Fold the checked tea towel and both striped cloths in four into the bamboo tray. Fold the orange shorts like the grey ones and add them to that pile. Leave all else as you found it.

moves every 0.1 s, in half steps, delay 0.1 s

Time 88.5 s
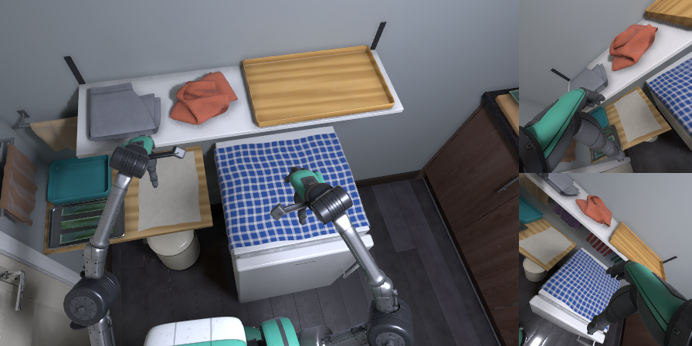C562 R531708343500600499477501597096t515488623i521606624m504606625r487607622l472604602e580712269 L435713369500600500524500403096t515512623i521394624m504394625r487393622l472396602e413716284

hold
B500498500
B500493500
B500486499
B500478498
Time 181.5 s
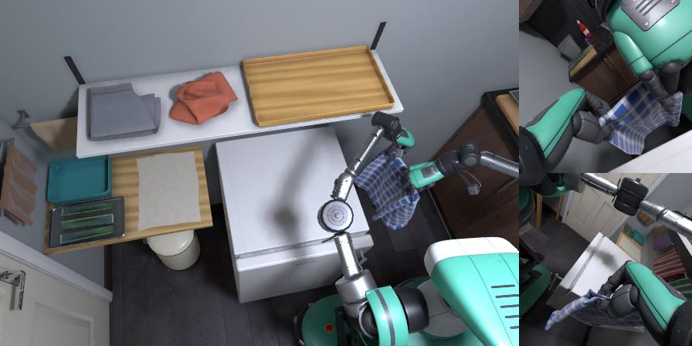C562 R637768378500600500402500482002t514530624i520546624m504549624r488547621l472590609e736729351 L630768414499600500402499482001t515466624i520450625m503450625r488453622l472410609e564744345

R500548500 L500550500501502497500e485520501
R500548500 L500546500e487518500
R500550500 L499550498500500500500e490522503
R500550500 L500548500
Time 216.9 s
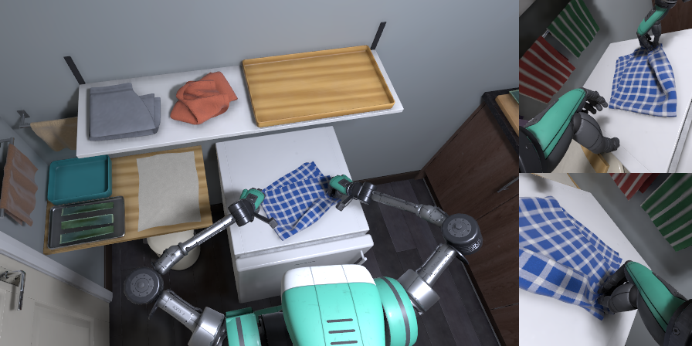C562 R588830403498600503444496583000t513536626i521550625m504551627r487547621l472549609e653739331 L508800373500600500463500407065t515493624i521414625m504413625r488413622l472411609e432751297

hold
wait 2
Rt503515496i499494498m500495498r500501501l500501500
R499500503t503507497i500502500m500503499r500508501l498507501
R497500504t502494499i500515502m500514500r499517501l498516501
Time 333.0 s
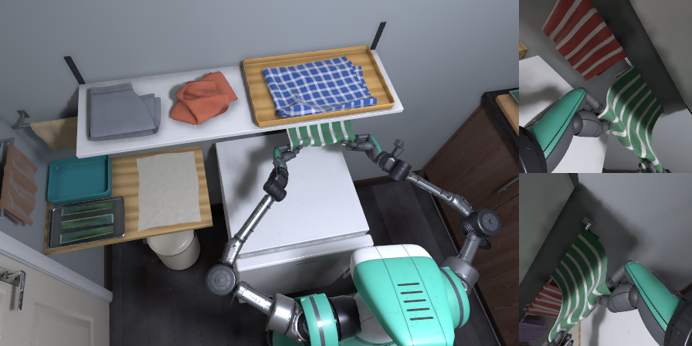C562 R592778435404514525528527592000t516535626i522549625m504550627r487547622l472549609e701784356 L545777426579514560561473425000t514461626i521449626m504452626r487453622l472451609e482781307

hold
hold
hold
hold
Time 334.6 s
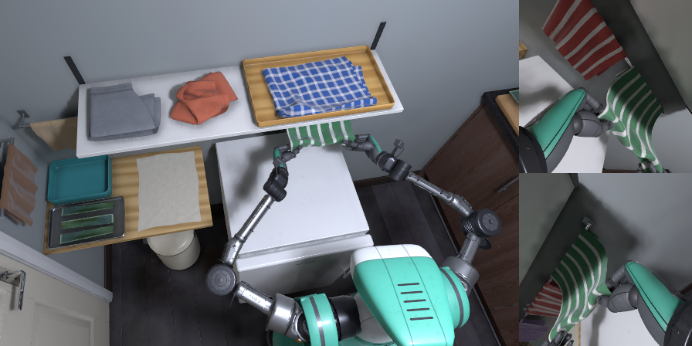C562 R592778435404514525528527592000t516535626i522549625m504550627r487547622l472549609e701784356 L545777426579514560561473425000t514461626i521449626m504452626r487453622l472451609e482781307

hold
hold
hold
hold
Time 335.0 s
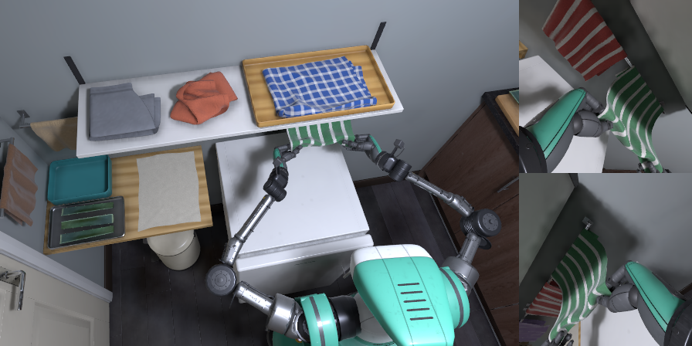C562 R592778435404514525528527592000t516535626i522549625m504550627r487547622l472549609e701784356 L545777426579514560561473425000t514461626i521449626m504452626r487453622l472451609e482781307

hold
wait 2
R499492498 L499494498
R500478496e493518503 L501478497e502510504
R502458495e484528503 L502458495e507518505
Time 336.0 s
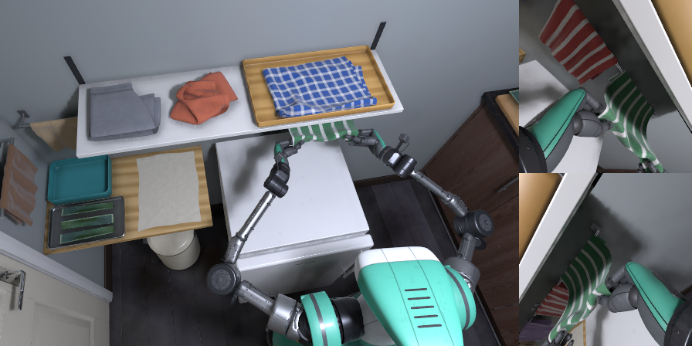C562 R592767434404514525528526592000t516535626i522549625m504550626r487547622l472549609e696788356 L545767425579514559561473425000t514461626i521449626m504452626r487453622l472451609e484783308

R499464503e478490491 L499462503e519486502
R499464503e473492491 L501464502e520490504
R501462502e471494492 L501464502e522492505
R501466502e466500490 L499468503e528500507
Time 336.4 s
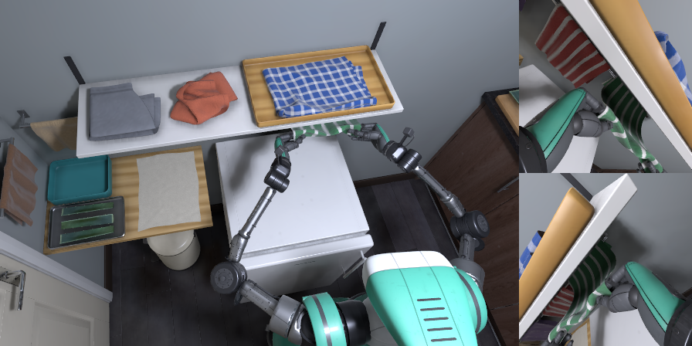C562 R592758434404514525528526592000t516535626i522549625m504550626r487547622l472549609e691786354 L545758426579513559561473425000t514461626i521449626m504452626r487453622l472451609e488781309

R499478503498500501500e463504487 L499478503e531506505
R497494504e463518489 L499494503497500499500e529520506
R499504503e476520496 L499504503e519520507
Re489514501 L499506503
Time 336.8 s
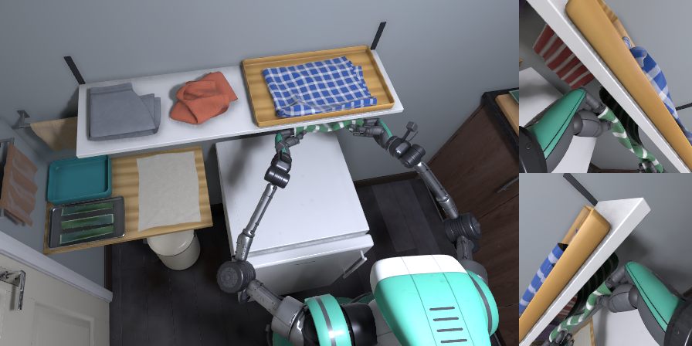C562 R592753435404514525528527592000t516535626i522549625m504550626r487547622l472549609e684787352 L545753426580514559560473425000t514461626i521449626m504452626r487453622l472451609e494782310

R501496502500502500500
hold
hold
hold
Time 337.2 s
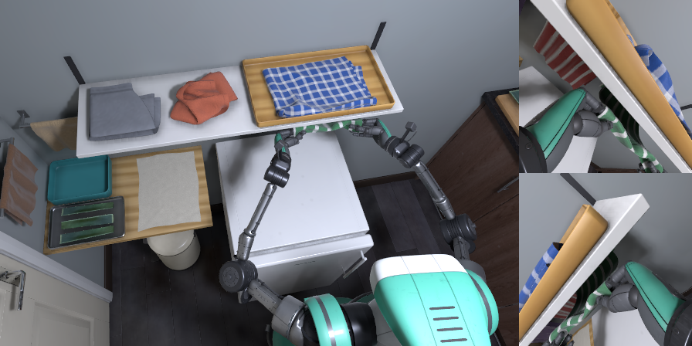C562 R592754435404514526529528592000t516535626i522549625m504550626r487547622l472549609e683789352 L545754427579514559560472425000t514461626i521449626m504452626r487453622l472451609e495783311

hold
R499498498
R501496493 L501498493
R502496486497500499500 L502496486497500499500
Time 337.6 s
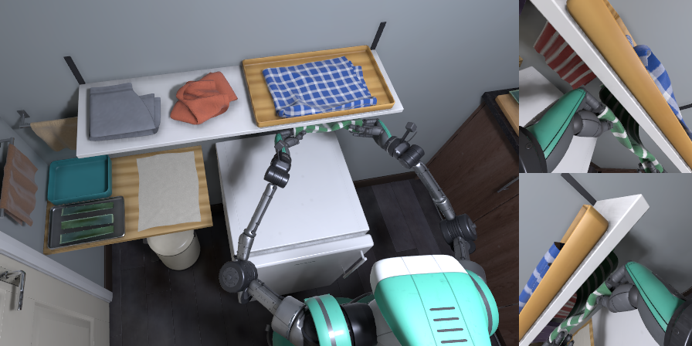C562 R592754435404514526529527592000t516535626i522549625m504550626r487547622l472549609e683789352 L545754426579514559560472425000t514461626i521449626m504452626r487453622l472451609e495783311

R505494478495500498500 L503494479
R504492471495500498500 L504492471496500500500
R505492464493500499500 L505492464493500499500
R504492458493500499500 L504490458492500497500
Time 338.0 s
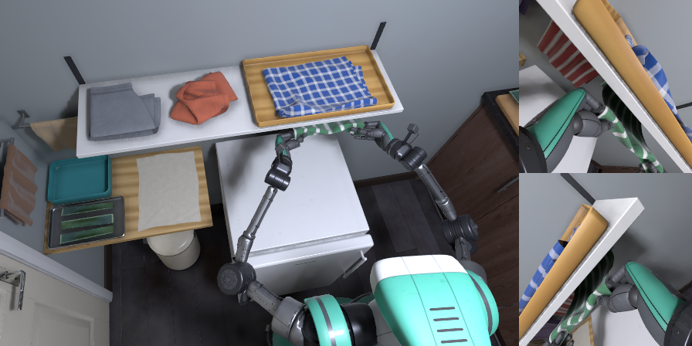C562 R593753431405516525529530591000t516535626i522549625m504550626r487547622l472549609e684789351 L546753422579515559560471426000t514461626i521449626m504452626r487453622l472451609e493783309

R505492455493500499500 L505492455490500498500
R505490455492500497500 L505492455491500500500
R505490455490500498500 L507490454493502499500
R505490455490500498500 L505492455492502497500
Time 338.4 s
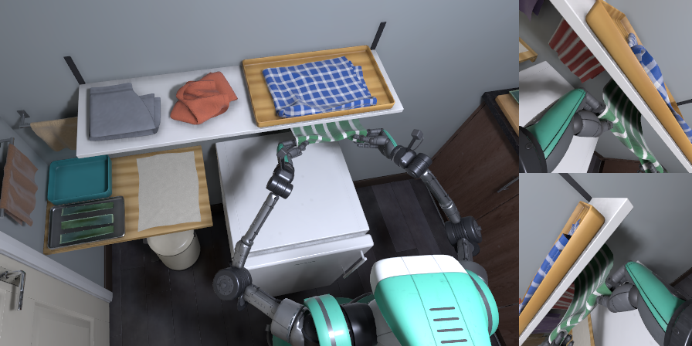C562 R594752422405518525530535589000t516535626i522549625m504550626r487547622l472549609e687789350 L547752413579518558560465428000t514461626i521449626m504452626r487453622l472451609e490782305

R505492455491500500500 L505492455490500498500
R503492456493500499500e514490498 L505492455491500500500
R503494456492498497500 L505492455491502500500
R503494456492498497500 L503494456492502497500
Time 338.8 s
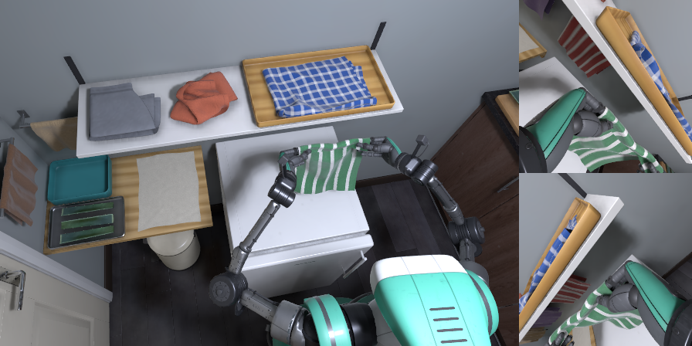C562 R595750413405520524530540586000t516535626i522549625m504550626r487547622l472549609e689788350 L548750404580520557560460431000t514461626i521449626m504452626r487453622l472451609e487780300

R503494456490500498500 L503492456492500497500e484484477
R502494454490500498500 L503494456490500498500
R503492456490500498500 L503494456488500499500
R503492456490500498500 L503494456488502499500
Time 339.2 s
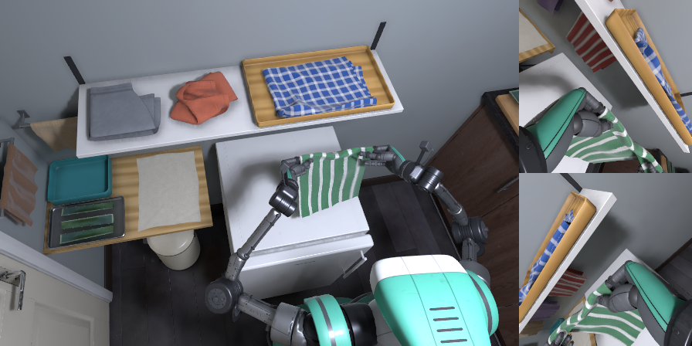C562 R596749403405523522531545584000t516535626i522549625m504550626r487547622l472549609e691786350 L548749395580523556559455433000t514461626i521449626m504452626r487453622l472451609e484778296

R503494456490500498500 L503492456490502498500
R502494454488498497500 L501494455490500498500
R501494455488498497500 L502494454488500499500
R501494455490500498500 L502494454488500499500
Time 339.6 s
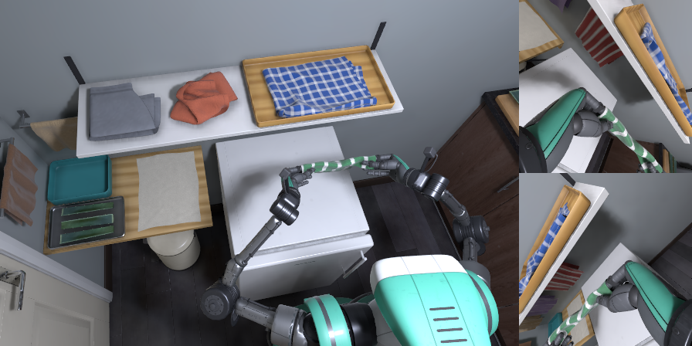C562 R597748394406526520531551580000t516535626i522549625m504550626r487547622l472549609e691784350 L549748385580526554558449437000t514461626i521449626m504452626r487453622l472451609e482775291

R501496455490500498500 L501494457490502498500
R501496457489500496500 L501496455490502498500
R501496455489500496500 L501496455488500499500
R499496456490500498500 L501496455488500499500
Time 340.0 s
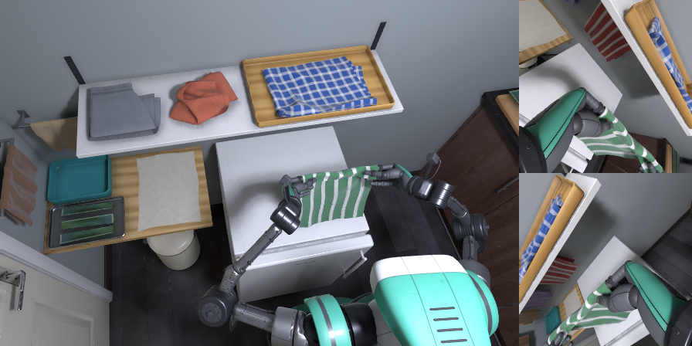C562 R597748385406529518532557576000t516535626i522549625m504550626r487547622l472549609e689782352 L549748376581528551557443441000t515461626i521449626m504452626r487453622l472451609e480773287

R500496462490498498500 L500494462490500498500
R500496469490498498500e496486506 L500496469492502497500
R499498476 L500498478495502498500
R500500482496500500500 L499500485496500500500
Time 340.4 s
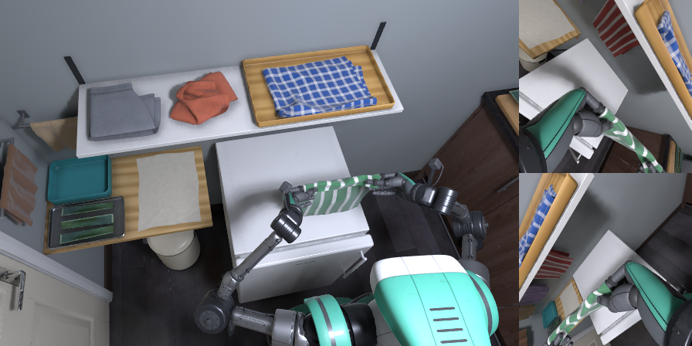C562 R597747377406532516533562572000t515536626i522549625m504548626r487547622l472549609e688780353 L549747368581531549557439445000t515461626i521449626m504452626r487453622l472451609e479770283

R500498491 L500498491
hold
hold
hold
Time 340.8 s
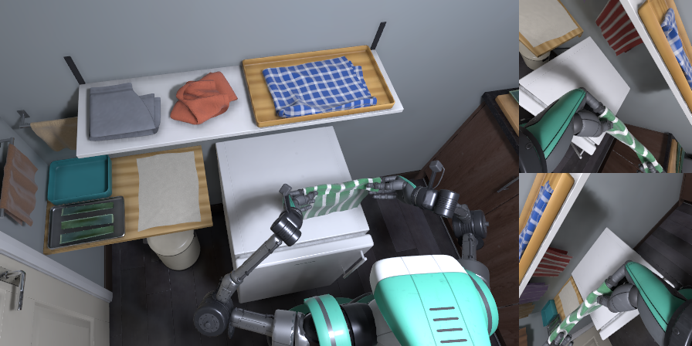C562 R597747374406532515533563570000t515536626i522549625m504548626r487547622l472549609e688779353 L549747365581532549557437446000t515461626i521449626m504452626r487453622l472451609e478770282

hold
hold
hold
hold
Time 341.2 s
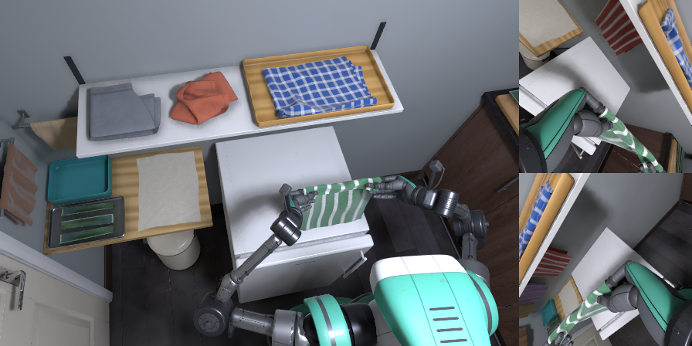C562 R597747374406532515533563570000t515536626i522549625m504548626r487547622l472549609e688779353 L549747365581532549557437446000t515461626i521449626m504452626r487453622l472451609e478770282

hold
hold
hold
hold
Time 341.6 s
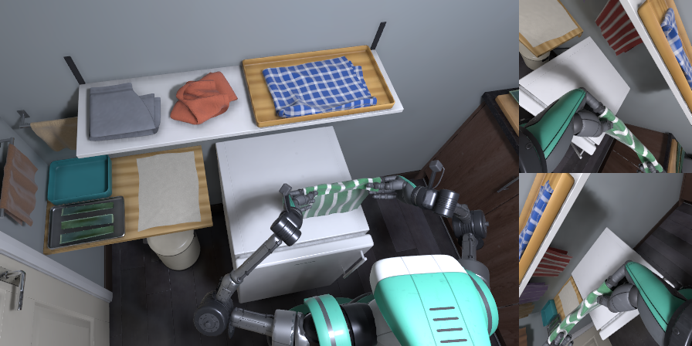C562 R597747374406532515533563570000t515536626i522549625m504548626r487547622l472549609e688779353 L549747365581532549557437446000t515461626i521449626m504452626r487453622l472451609e478770282

hold
hold
hold
hold
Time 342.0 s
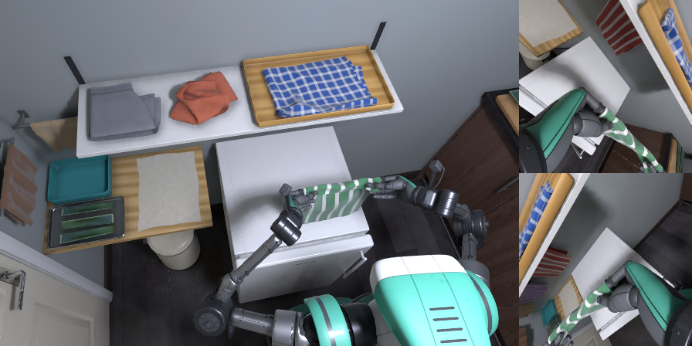C562 R597747374406532515533563570000t515536626i522549625m504548626r487547622l472549609e688779353 L549747365581532549557437446000t515461626i521449626m504452626r487453622l472451609e478770282

hold
hold
hold
hold
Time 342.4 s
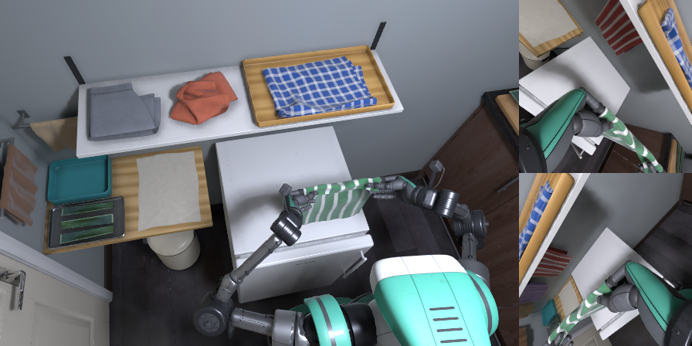C562 R597747374406532515533563570000t515536626i522549625m504548626r487547622l472549609e688779353 L549747365581532549557437446000t515461626i521449626m504452626r487453622l472451609e478770282

hold
hold
hold
hold
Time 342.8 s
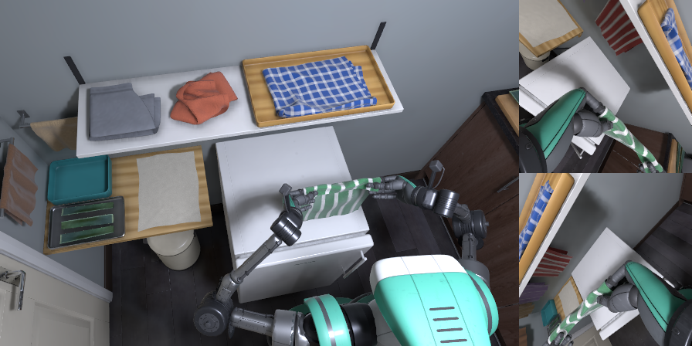C562 R597747374406532515533563570000t515536626i522549625m504548626r487547622l472549609e688779353 L549747365581532549557437446000t515461626i521449626m504452626r487453622l472451609e478770282

hold
hold
hold
hold
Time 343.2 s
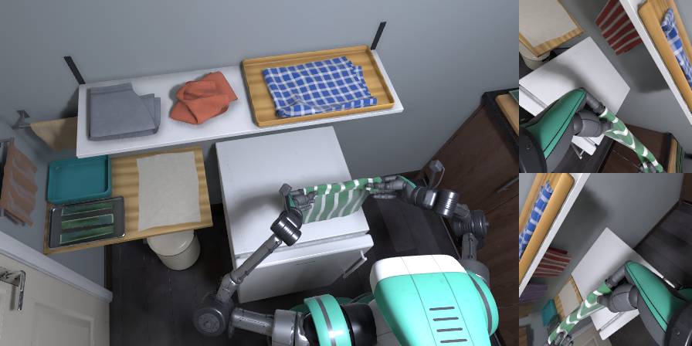C562 R597747374406532515533563570000t515536626i522549625m504548626r487547622l472549609e688779353 L549747365581532549557437446000t515461626i521449626m504452626r487453622l472451609e478770282

hold
hold
hold
hold
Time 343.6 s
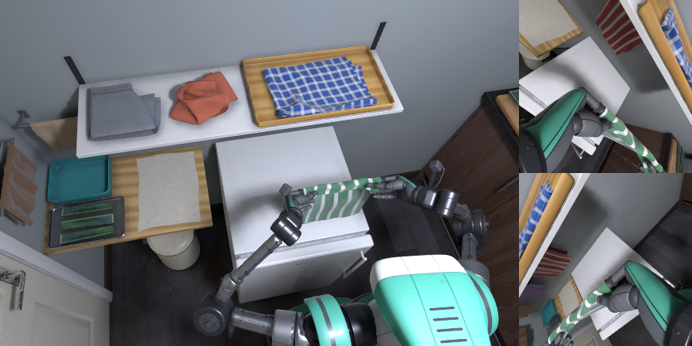C562 R597747374406532515533563570000t515536626i522549625m504548626r487547622l472549609e688779353 L549747365581532549557437446000t515461626i521449626m504452626r487453622l472451609e478770282

hold
hold
hold
hold
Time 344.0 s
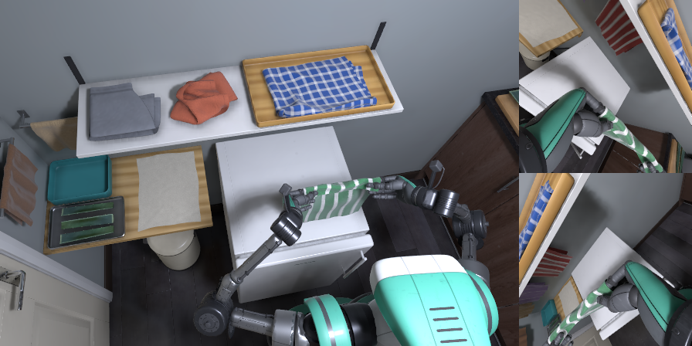C562 R597747374406532515533563570000t515536626i522549625m504548626r487547622l472549609e688779353 L549747365581532549557437446000t515461626i521449626m504452626r487453622l472451609e478770282

hold
hold
hold
hold
hold
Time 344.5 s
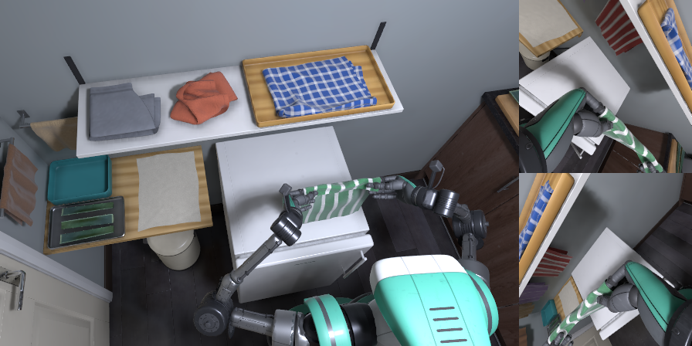C562 R597747374406532515533563570000t515536626i522549625m504548626r487547622l472549609e688779353 L549747365581532549557437446000t515461626i521449626m504452626r487453622l472451609e478770282

hold
hold
hold
R499504498 L499504498
R501510497 L501510497
